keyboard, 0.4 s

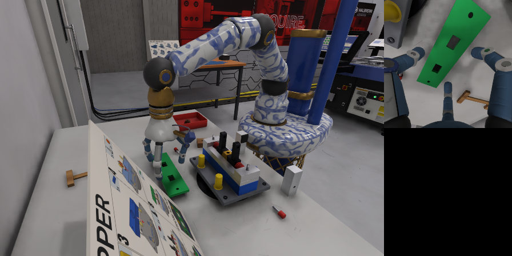R -75 343 474, -1 100 0, -91 0 -42, 88, tips 0 -52 146, 45 26 146, -45 26 146. Base. Camera 394, 1 44 90, 100 -2 0

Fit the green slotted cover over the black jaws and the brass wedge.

> a1 f12 s3
